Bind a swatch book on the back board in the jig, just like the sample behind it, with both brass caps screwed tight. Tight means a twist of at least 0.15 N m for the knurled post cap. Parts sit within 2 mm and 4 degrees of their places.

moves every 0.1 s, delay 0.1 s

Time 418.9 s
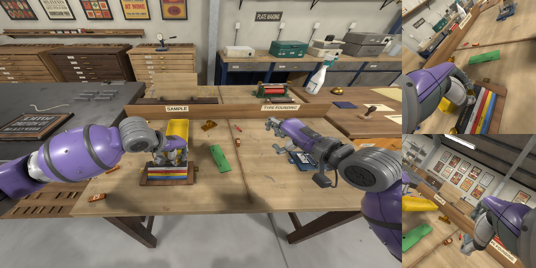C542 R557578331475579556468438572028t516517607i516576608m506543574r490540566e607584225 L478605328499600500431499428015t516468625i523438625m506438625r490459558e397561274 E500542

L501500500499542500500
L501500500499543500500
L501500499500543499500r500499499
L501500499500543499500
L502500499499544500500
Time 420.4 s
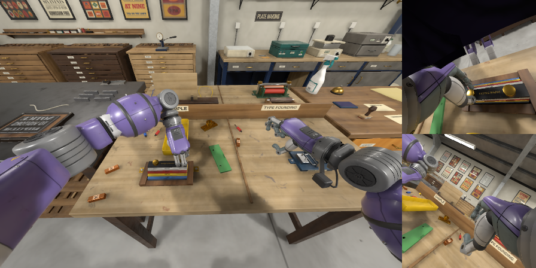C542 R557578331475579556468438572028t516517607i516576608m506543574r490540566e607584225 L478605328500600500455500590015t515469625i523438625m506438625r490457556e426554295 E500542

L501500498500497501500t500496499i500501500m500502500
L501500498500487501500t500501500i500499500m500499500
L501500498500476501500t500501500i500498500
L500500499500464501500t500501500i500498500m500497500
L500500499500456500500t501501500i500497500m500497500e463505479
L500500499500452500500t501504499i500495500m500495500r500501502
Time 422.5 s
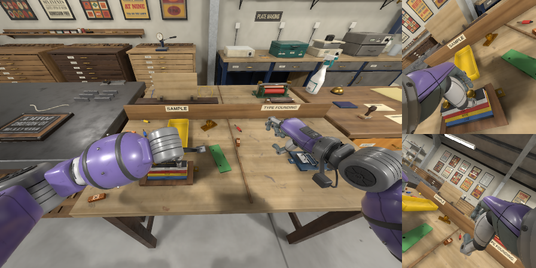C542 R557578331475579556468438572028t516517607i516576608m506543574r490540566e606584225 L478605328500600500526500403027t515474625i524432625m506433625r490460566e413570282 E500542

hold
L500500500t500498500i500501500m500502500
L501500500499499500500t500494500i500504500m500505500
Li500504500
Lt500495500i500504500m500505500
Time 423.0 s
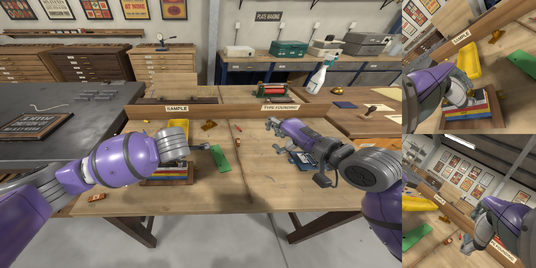C542 R557578331475579556468438572028t516517607i516576608m506543574r490540566e606584225 L478605328500600499532500405021t515471625i524435625m506436625r490460566e415570283 E500542

Lt499500500i500504500m501500500
L500500500500501500500i500505500
L500500500500504500500t500497499i500501500m500502499
L500500500500509500500t501491498i499501499m500505498r500500499
L500500500500516500500t501487497i499503499m499507498r500500497
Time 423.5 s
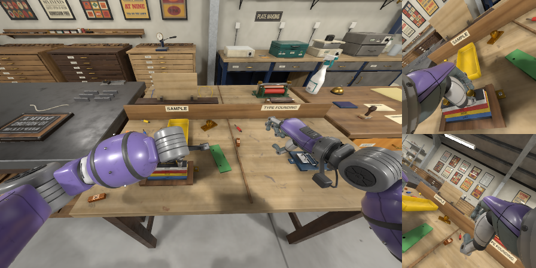C542 R557578331475579556468438572028t516517607i516576608m506543574r490540566e606584225 L478605328500600499528500404018t515470625i524438626m506437626r490460566e415570282 E500542

L500500500500523500500i499504499
L500500500500532500500r500500497e474485489
L500499500500539500500t500488496i500505498r500500497
L501499500499541499500t500487496m500507497
L501500501499542499500t500485495i499506498r500500497
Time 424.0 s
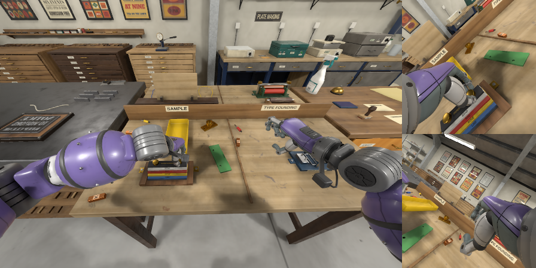C542 R557578331475579556468438572028t516517607i516576608m506543574r490540566e607584225 L478605328498600499472499404015t516468625i524438625m506438626r490460561e403564277 E500542

L501499501500542499500m500508497
L501499500500543499500t499485495i499504499r500499497
L501500500500542499500
L501499500499543499500
L502499500499543500500m501506497r500499499
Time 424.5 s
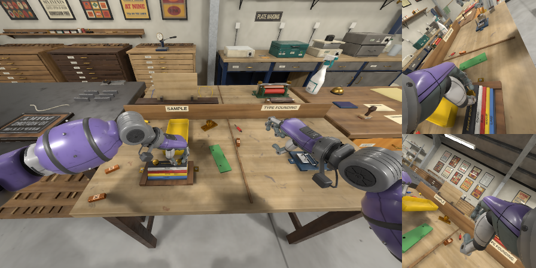C542 R557578331475579556468438572028t516517607i516576608m506543574r490540566e607584225 L478605328499600500412499453015t516469624i524439625m505438625r490459557e397557275 E500542

L502500500499543500500
L502500499499543499500
L502499499499543499500r499499499
L502499499499543500500e530497524
L502500499499543500500
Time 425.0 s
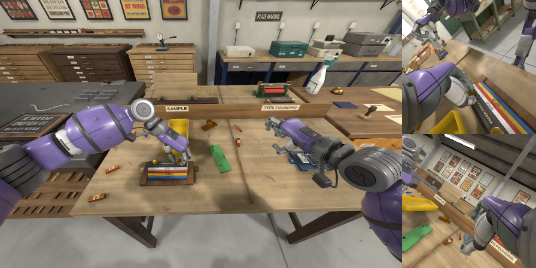C542 R557578331475579556468438572028t516517607i516576608m506543574r490540566e607584225 L478605328500600500405500530015t516469624i524439625m507438625r490458556e406557283 E500542

L502500499500543500500
L502500498500542501500
L502500498499536501500
L502500498499526501500
L502500498499515501500e514494507
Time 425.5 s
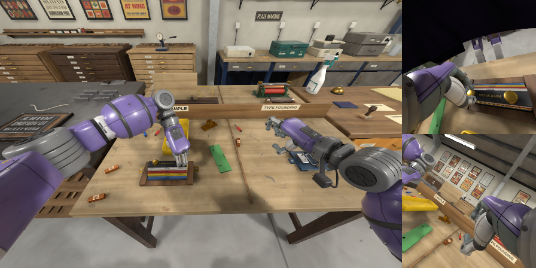C542 R557578331475579556468438572028t516517607i516576608m506543574r490540566e607584225 L478605328500600500448500585015t517469624i524439625m507438625r489457556e423555294 E500542

hold
Lt497484495m499506498
hold
Lt498488497i499503499m500504499
Lt499496499i500501499m500501499
L502500498500497501500t500501500i500499500m501500500
L502500498500487501500t500501500i500499500m500499500
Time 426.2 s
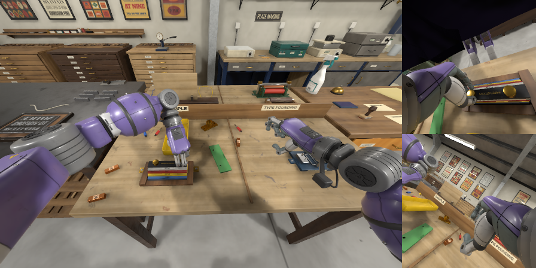C542 R557578331475579556468438572028t516517607i516576608m506543574r490540566e607584225 L478605328500600500454500589017t517470625i524439625m506438625r489457556e426553296 E500542

L501500498500476500500t500501500i500498501m500498500
L500500499500465500500t500501499i500497500m500497499
L500500499500456500500t500502499i500496500m500495500
L500500499500452500500t500502499e462503476
L500500500500451500500
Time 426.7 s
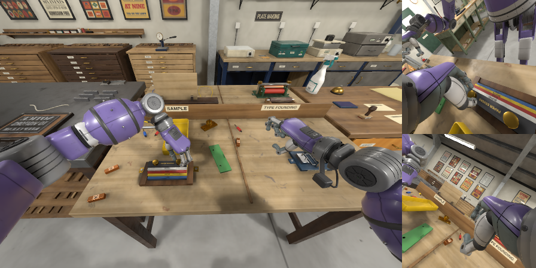C542 R557578331475579556468438572028t516517607i516576608m506543574r490540566e607584225 L479605328499600500412499547025t517474624i524435625m506434625r489457556e414556289 E500542

L500500500500451500500i500499500r500501503
L500500500500452500500t499499500i500499500r501502506
L500500500501452500500i500499500r501502506
L501500500501452500500i500499500r500501506e487505485
L500500500500453500500t499500500r500500504
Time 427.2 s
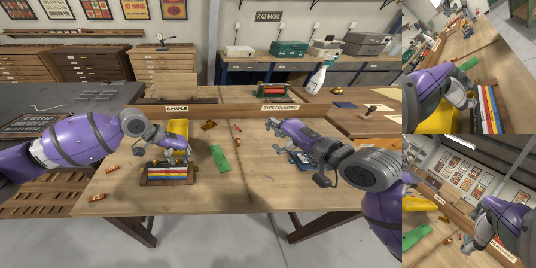C542 R557578331475579556468438572028t516517607i516576608m506543574r490540566e606584225 L479605328498600500409498458027t516475624i524433625m506433625r490460562e398556277 E500542

L499500501500452500500r500500503
L499500501501450500500
L500501501501450500500
L500501501501452500500
L500501500501452501500e533516518
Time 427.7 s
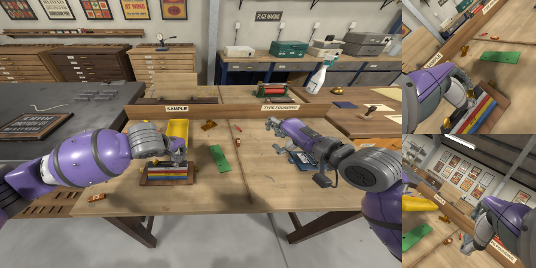C542 R557578331475579556468438572028t516517607i516576608m506543574r490540566e607584225 L478605328500600499477499403027t515475624i524432625m506433625r490460566e401563276 E500542

L500500500500460501500
L500500500500470501500
L499501500500483501500
L500501500500495501500
hold
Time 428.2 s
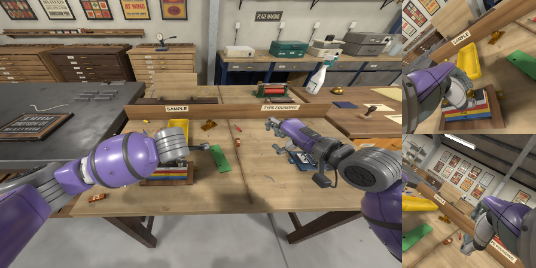C542 R557578331475579556468438572028t516517607i516576608m506543574r490540566e606584225 L478605328500600500532500405027t515475624i524432625m506433625r490460566e415570283 E500542

hold
L500500500
hold
Lt500496500i500504500m500505500
L500500500500501500500
L501501500500502500500i500504500m500505500
Lt500497500i500504500m500501500
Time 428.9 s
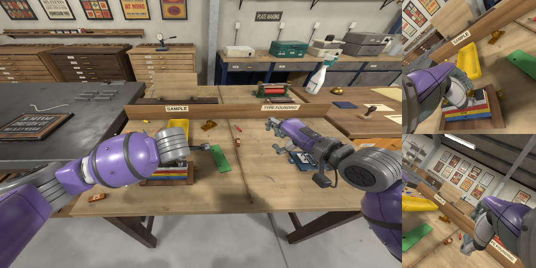C542 R557578331475579556468438572028t516517607i516576608m506543574r490540566e606584225 L478605328499600500531500405020t515471624i524436625m506436626r490460566e415570283 E500542

L500500499t500497500i500504500
Lt500502500i500504500
L500500500500502500500t500499500i500501500m500503499
L500500500500506500500t500493498i499503498m500505498r500500499
L500500499500511500500t501490498i499504499m500506498r500500497
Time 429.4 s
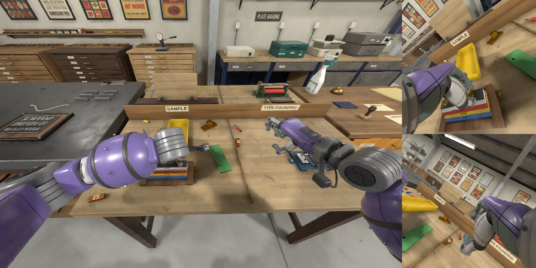C542 R557578331475579556468438572028t516517607i516576608m506543574r490540566e606584225 L478605328499600500528500404018t515471624i524439626m506437626r490460566e414570282 E500542

L500500499499518500500i499504499e483491495
L501500500499527499500t500492498i499505499m499506498r500500497
L501500500500535499500i499506498r500500497
L501500500500540499500t500491497
L501500500500541500500t500490497r500500497e477481489
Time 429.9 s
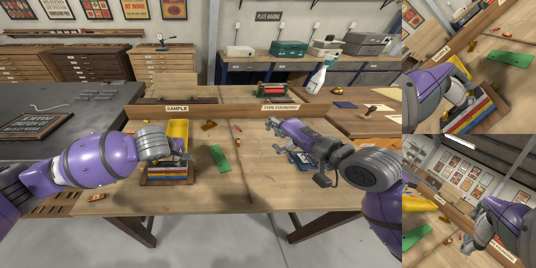C542 R557578331475579556468438572028t516517607i516576608m506543574r490540566e607584225 L479605328499600500479499402015t516469624i523440625m506438625r490460561e404565278 E500542

L501500500500542500500t500489497m501506498
L501500500499543499500t500487496r500499497
L501500500499542499500
L501500500500542499500
L501500500500542499500t499487496r500499499
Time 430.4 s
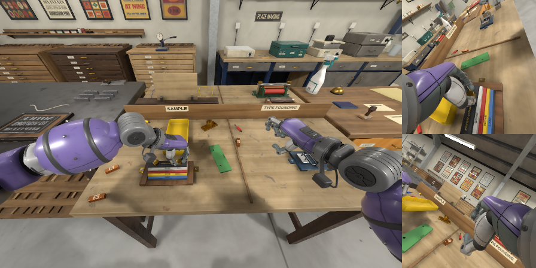C542 R557578331475579556468438572028t516517607i516576608m506543574r490540566e607584225 L479605328499600499416499446015t516470624i523440625m506438625r490459557e396556275 E500542

L502500500500543499500
L502500499499543500500
L502500499499543500500
L502500499500544500500
L502500499500544500500
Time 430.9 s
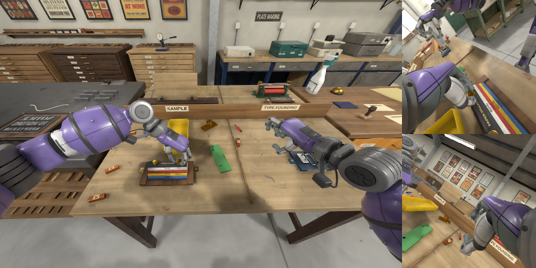C542 R557578331475579556468438572028t516517607i516576608m506543574r490540566e607584225 L478605328500600500403500522015t516470624i523441625m507439625r490458556e404556283 E500542

L502500499499544500500
L502500499499544500500e537493523
L502500499499540501500
L502500499500531501500
L502500499500522501500
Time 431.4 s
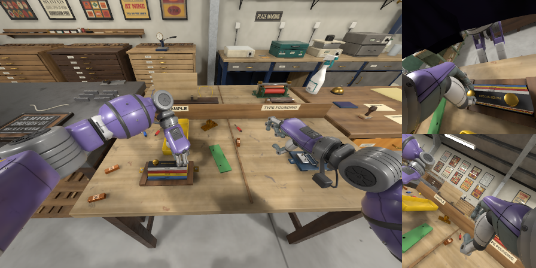C542 R557578331475579556468438572028t516517607i516576608m506543574r490540566e607584225 L478605328500600500445501584015t517470624i524440625m507439625r490458556e422554294 E500542

L502500499500511501500
Lt497486496r500499499
hold
hold
Lt498492498i500502499m500503499
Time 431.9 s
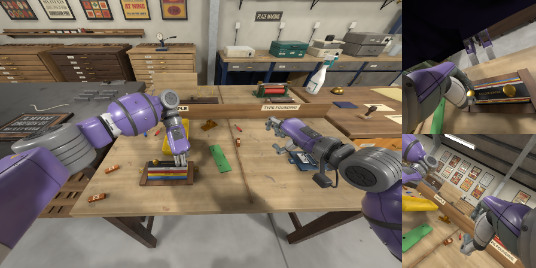C542 R557578331475579556468438572028t516517607i516576608m506543574r490540566e607584225 L478605328500600500457500590015t516470624i524440625m507439625r490457555e426553296 E500542

L502500499499497501500t500499500i500501500m500501500
L502500499499487501500t500501500i500499500m500499500r500501501
L502500499500476501500t500501500i500498500m500498500
L501500499501465501500t499501500i500498500m500497500e470504485
L500500499500456500500t499501500i500497500m500497500
L500500499500452500500t500502499i500497500m500497500
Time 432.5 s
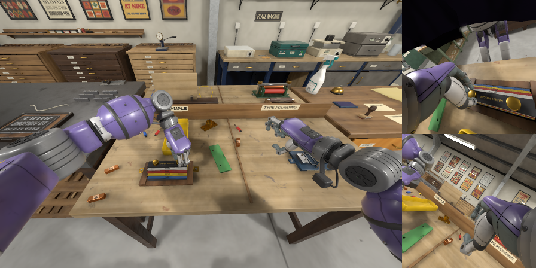C542 R557578331475579556468438572028t516517607i516576608m506543574r490540566e606584225 L479605328499600500429499570021t517474625i524438625m507437625r490458556e419555292 E500542

L500501499500450500500e462502474
L500500499500452500500
L500500500500452500500
L501500500501452500500t499499500i500498500m500498500r500501504
L500500500501454500500i500497500r500501505e486506484
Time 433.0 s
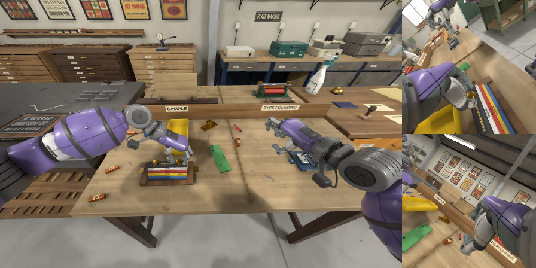C542 R557578331475579556468438572028t516517607i516576608m506543574r490540566e606584225 L479605328499600499401499486026t516476624i524435625m507434625r490458556e400556279 E500542

L500500500500454499500t499499501r500501505
L500501501500453499500r500501505
L499500501501453500500r500501505
L499500501501451501500
L500500501500451501500
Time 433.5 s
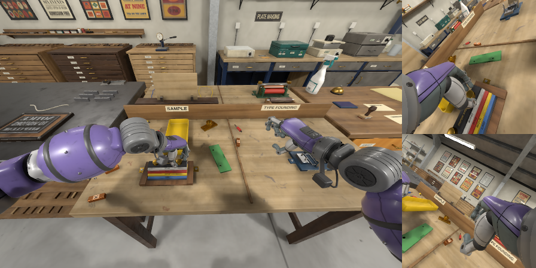C542 R557578331475579556468438572028t516517607i516576608m506543574r490540566e607584225 L479605328500600499448499415027t515475625i524432625m507432625r490460564e398561275 E500542

L500501500500452500500e532515519
L500501500500459501500
L499500500500469501500
L500501500500482501500
L500501500
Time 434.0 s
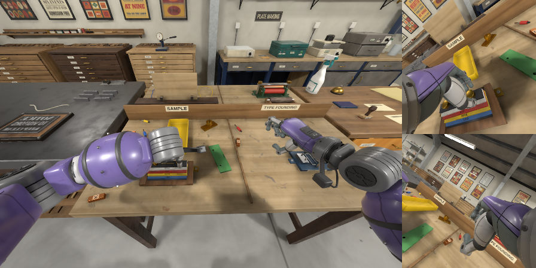C542 R557578331475579556468438572028t516517607i516576608m506543574r490540566e606584225 L478604328501600500524500403027t515475625i524432625m507432625r490460566e412569282 E500542

hold
hold
Lt500497500m500502500
L499501500t500494500i500504500m499505500
hold
Lt499495500m500505500
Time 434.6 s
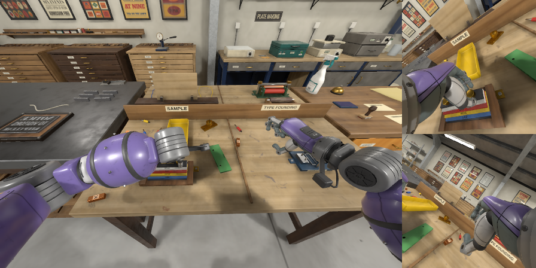C542 R557578331475579556468438572028t516517607i516576608m506543574r490540566e606584225 L478605328500600500530500405023t516472625i524433625m507434625r490460566e414569283 E500542

Lt499500500i500504501m500501500
L500500500500501500500i500504500
L500500500500504500500i500505500m500500499
L500500499500508500500t500496499i499502499m500502499
L500500499500516500500t501490498i499503499m500505499r500500499e486491495
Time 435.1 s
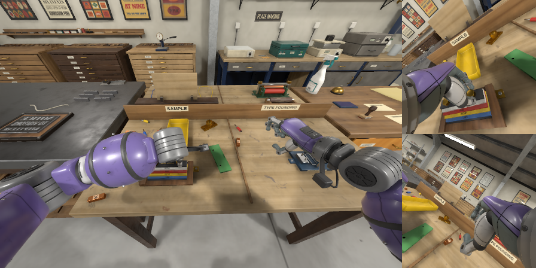C542 R557578331475579556468438572028t516517607i516576608m506543574r490540566e606584225 L478605328500600500527500404018t515471625i524438626m506436626r490460566e413569282 E500542

L500500500499524500500t501485496i499506498m500507498r500500497
L500500500499532500500i499507498
L501500500500539500500t500489496i499506498r500500497
L501499500500542499500t500487496i499506498r500500497
L500499500499543499500t500489497e479481490
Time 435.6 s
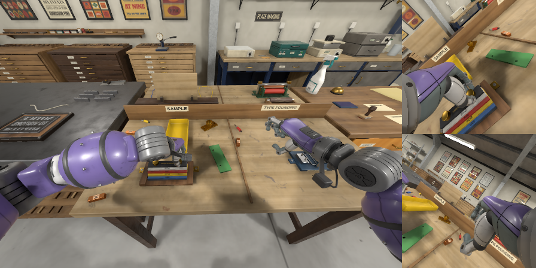C542 R557578331475579556468438572028t516517607i516576608m506543574r490540566e607584225 L478605328499600499478499403015t516469624i524439625m506437626r490460563e403564277 E500542

L501499500499541499500t500487496r500500497
L501499500500541499500t500486496i499506498m500507497
L501499500500542499500t500485495r500499497
L502500500500543499500
L502500500500543499500r500499498
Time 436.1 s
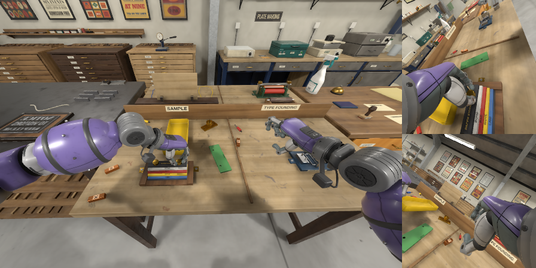C542 R557578331475579556468438572028t516517607i516576608m506543574r490540566e607584225 L478605328499600499415499448015t515469624i524440625m506438625r490460559e396556275 E500542

L502499499499543500500r500499499
L501499499499543500500
L501499499499542500500r500499499
L502499499500543500500
L502500499500543500500e534495523
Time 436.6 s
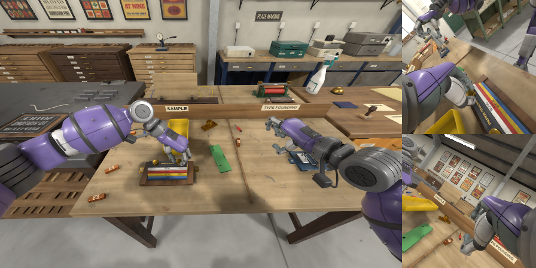C542 R557578331475579556468438572028t516517607i516576608m506543574r490540566e607584225 L478605328499600500403499525015t516469624i524440625m506438625r490458556e406556284 E500542

L502500499499543500500
L501500499499541501500
L501500498499535501500
L502499498500527501500
L502500498500515501500
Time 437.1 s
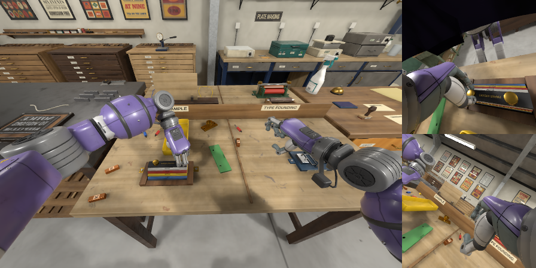C542 R557578331475579556468438572028t516517607i516576608m506543574r490540566e606584225 L478605328500600500446500584015t516470624i524440625m506439625r490458556e424554294 E500542

hold
hold
L501500498500499501500t498488497i499504499m500504499r500499500
L501500498500497501500t499496499i500501500m500501500r500499500
L502500498499488501500t500501500i500499500m500499500r500501500
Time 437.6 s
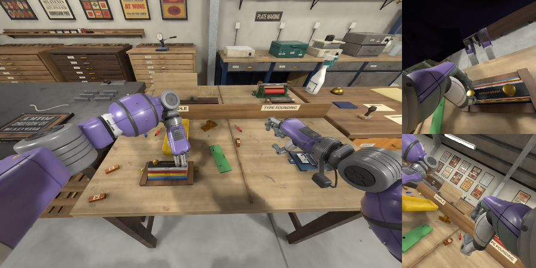C542 R557578331475579556468438572028t516517607i516576608m506543574r490540566e607584225 L478605328500600500457500590015t516470624i524440625m507439625r490457556e427554296 E500542

L502500499499476501500t500501500i500499500r500501500e480502492
L501500499500464501500t500501500i500498500m500498500
L500500499501456501500t500501500i500497500m500497500
L499500498500453500500t501502499i500496500m500495500
L500500499500451500500t501502499e462501474
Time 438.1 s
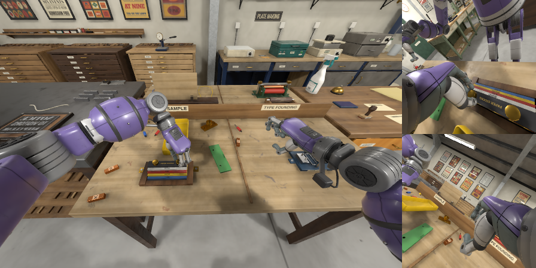C542 R557578331475579556468438572028t516517607i516576608m506543574r490540566e607584225 L479605328499600500418499557022t516474625i524438625m507437625r490458556e414555290 E500542

L500500500500452500500i500498500m500498500
L500500500501451500500t499500500i500498500m500499500r500501504
L500500500501453500500r500501505
L501500500501454500500i499498500r500500506e487504484
L500500500500453500500t499499500r500501506
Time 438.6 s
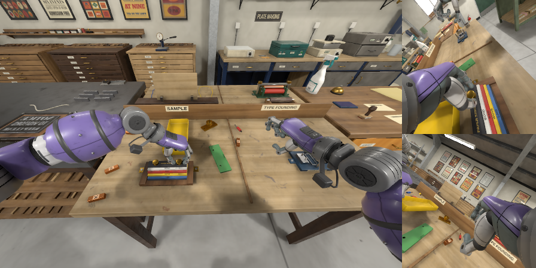C542 R557578331475579556468438572028t516517607i516576608m506543574r490540566e607584225 L479605328499600500405499470027t516475624i524434625m507433625r490459559e398555277 E500542

L500500501500454499500
L499501501501453500500r500501503
L499500501501452501500
L500500500501451500500
L500501500500452500500e531517518
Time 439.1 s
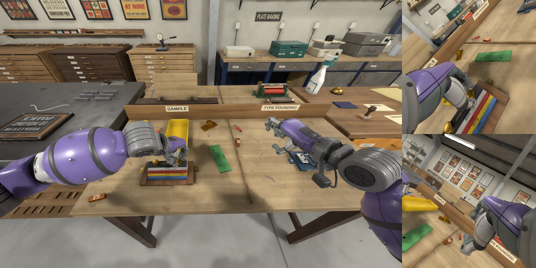C542 R557578331475579556468438572028t516517607i516576608m506543574r490540566e606584225 L478605328499600499464499407027t515475624i524432625m507432625r490460566e400562276 E500542

L500500500500459501500
L500500500500469502500
L499501499500482501500
hold
hold
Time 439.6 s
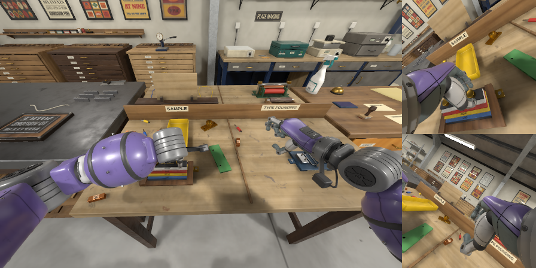C542 R557578331475579556468438572028t516517607i516576608m506543574r490540566e606584225 L478605328500600500529500404027t515474624i523432625m507432625r490460566e413569283 E500542

hold
L501500501t500499500i500501500m500501500
Lt500495500i500504500m500505500
hold
Lt500496500i500504500m500505500
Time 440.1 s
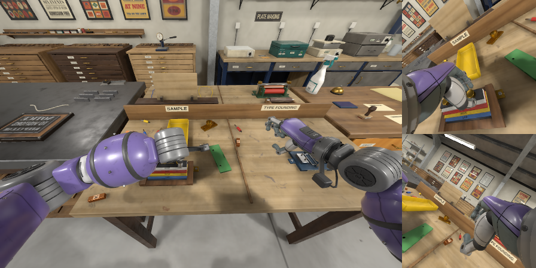C542 R557578331475579556468438572028t516517607i516576608m506543574r490540566e606584225 L478605328500600500529500404024t515473624i524434625m507434625r490460566e414569283 E500542

Lt500496500i500504500m499500500
Lt500501500i500504500
L500500500500504500500i500505500
L500500500500508500500t500496499i500501499m500503499e492494499
L500500499500516500500t501490498i499502499m500505499r500500498
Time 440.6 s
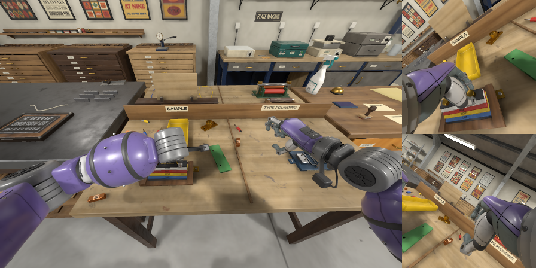C542 R557578331475579556468438572028t516517607i516576608m506543574r490540566e606584225 L478605328500600500527500404019t515471625i524439626m506436625r490460566e413569283 E500542

L500500499499524500500t500491498r500500497
L500500500499532500500t500492498i499504499m500504499r500500497
L501500501500538500500t499492498m500505498r500500497
L501500500500542499500t499490497i500505498r500500497e474481487
L500500500499542499500t500488497m500506498r500500497
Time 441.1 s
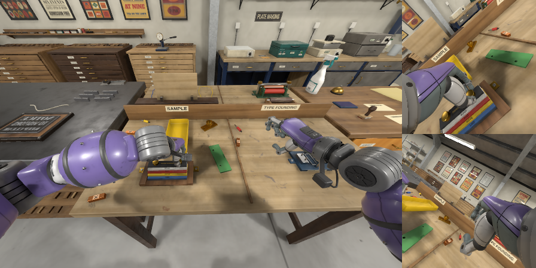C542 R557578331475579556468438572028t516517607i516576608m506543574r490540566e607584225 L479605328498600499477499403016t516469624i523439625m506438625r490460562e403563278 E500542

L501499501499542499500r500499497
L501499501500542499500t500488496r500499497
L501500500500543499500
L501500500499541499500t499487496r500499498
L501499500499542499500
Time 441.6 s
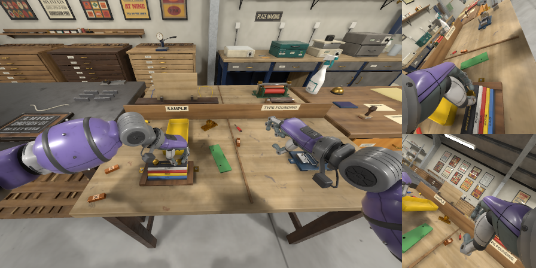C542 R557578331475579556468438572028t516517607i516576608m506543574r490540566e607584225 L479605328499600500414499449015t516469624i524441624m506438625r490459557e396555276 E500542

L502500500499543500500
L502500499499543500500r500499499
L502499499499542499500
L502500499499544500500
L502500499500544500500e535496524
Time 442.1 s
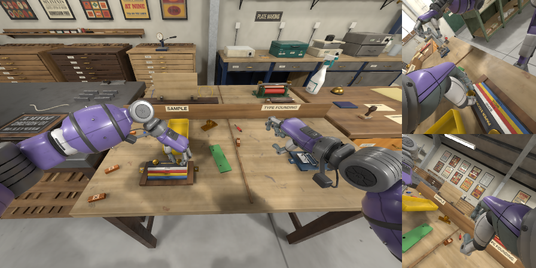C542 R557578331475579556468438572028t516517607i516576608m506543574r490540566e607584225 L478605328499600500403500525015t516470624i524441624m506439625r490457556e406555284 E500542

L502500499499543500500
L502500499499542500500
L503500499499535501500
L503500499499525501500
L502500499500514501500t497487496i499502500m500504498
